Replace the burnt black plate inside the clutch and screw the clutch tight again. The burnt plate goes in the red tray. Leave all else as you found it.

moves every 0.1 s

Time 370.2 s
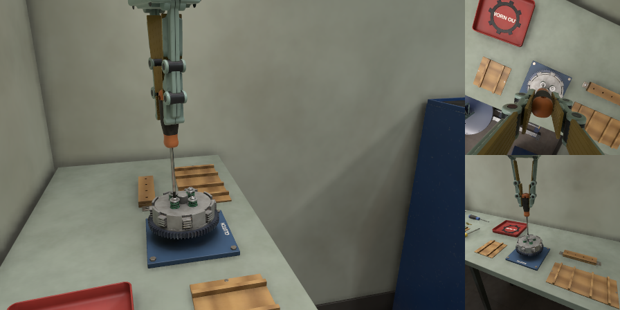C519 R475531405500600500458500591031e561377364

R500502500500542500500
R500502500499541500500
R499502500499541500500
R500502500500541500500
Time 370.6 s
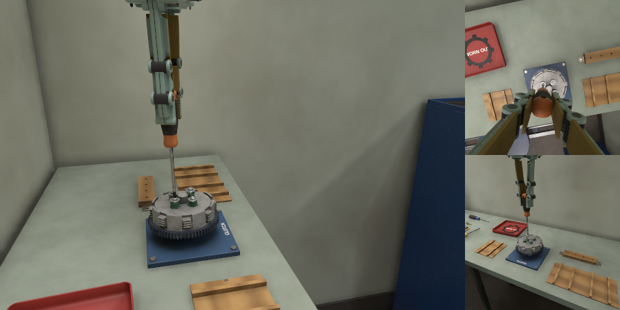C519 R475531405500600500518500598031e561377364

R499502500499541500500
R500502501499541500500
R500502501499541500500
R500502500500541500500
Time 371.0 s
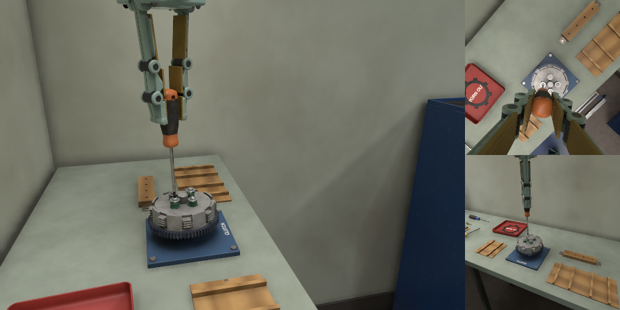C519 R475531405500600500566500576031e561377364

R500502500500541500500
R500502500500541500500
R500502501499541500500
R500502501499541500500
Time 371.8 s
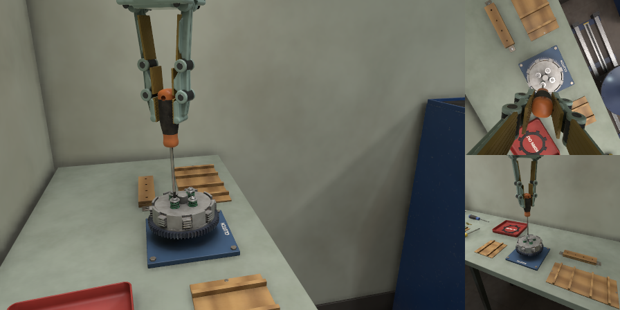C519 R475531406500600500593500464031e561377364

R501502500500541501500
R501502500500541500500
R501502500500541500500
R501502500500541500500
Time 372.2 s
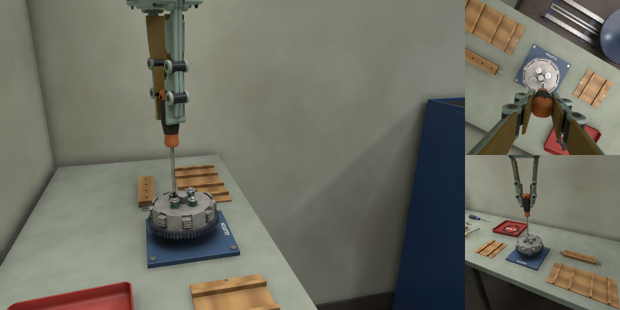C519 R475531406500600500550500413031e561377364

R501502500500541500500
R501502500500541500500
R501502500500541500500
R501500500500530500500
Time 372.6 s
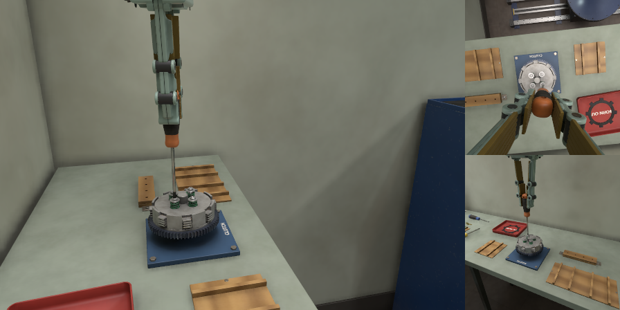C519 R476531406500600500491500400031e561377364

R500496500500511500500
R500494500500490500500
R500495500500472500500
R499498501500462500500
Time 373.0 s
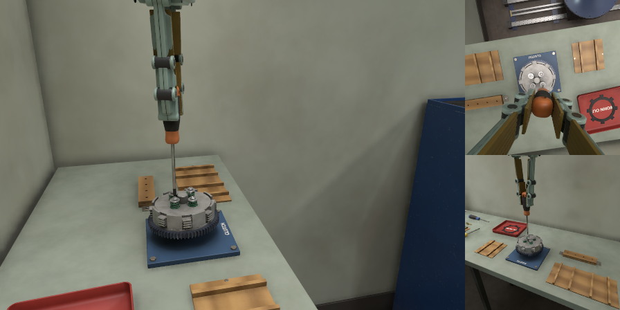C519 R476529406500600500501500400031e562376364

R498500501500459500500
R499500500500459500500
R499500500500459500500
R499499500500459500500
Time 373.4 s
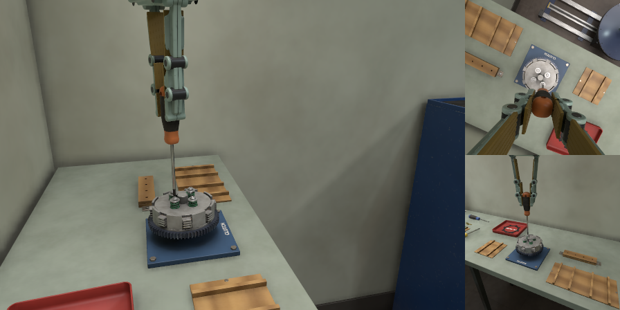C519 R475529406500600500559500419031e562377364

R499499500500459500500
R499500499500459500500
R499500499500459500500
R499500499500459500500
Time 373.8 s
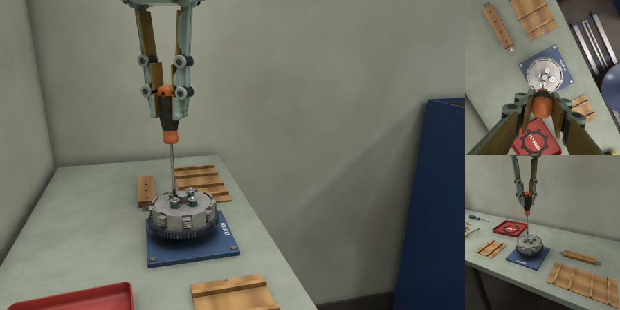C519 R475529406500600500595500469031e562377364

R500500500500459500500
R500500500500459500500
R500499499500459500500
R500499499500459500500
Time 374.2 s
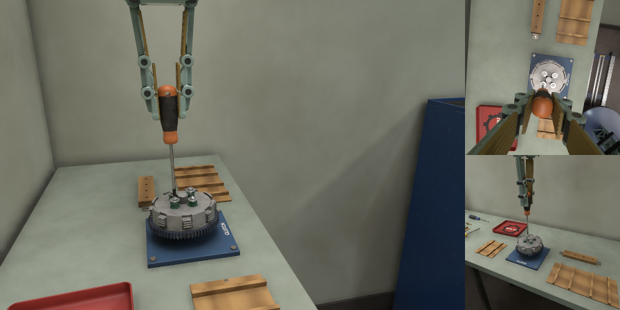C519 R475529406500600500595500530031e561377364

R500500499500459500500
R500500499500459500500
R500500499500459500500
R501499499500459500500
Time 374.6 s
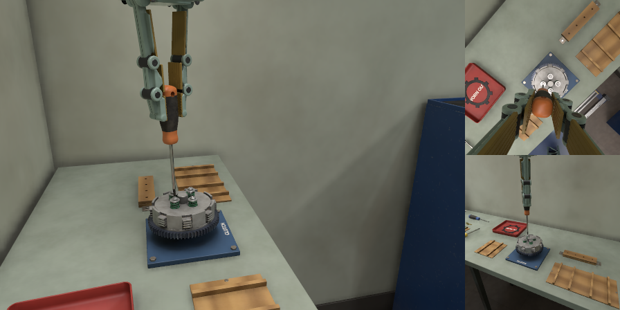C519 R475529405500600500566500575031e561377364

R501500499500459500500
R501500499500458500500
R500500500500459500500
R500500500500459500500
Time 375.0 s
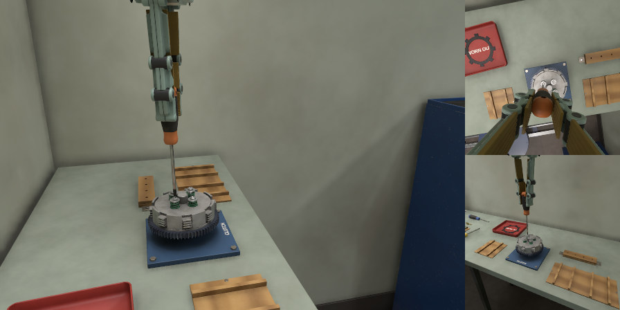C519 R475529405500600500501500600031e562376363

R501500500500459500500
R501500500500459500500
R501499500500459500500
R501499500500459500500
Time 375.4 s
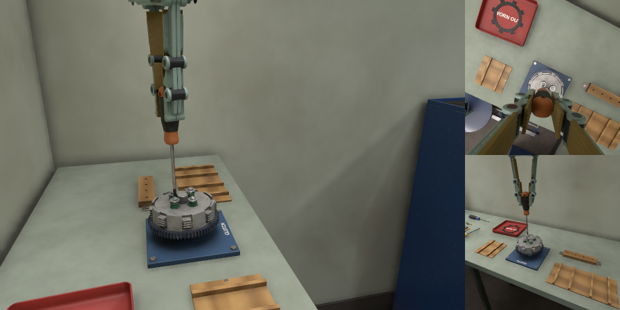C519 R475529405500600500442500582031e562376363

R501500500500459500500
R501500501500459500500
R501500501500459500500
R501501500500466500500
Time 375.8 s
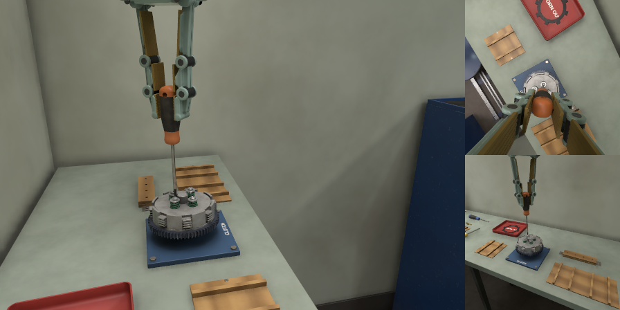C519 R476529405500600500405500532031e562376363

R500503500500480500500
R500505500500492500500
R500505500
R501503500500499500500
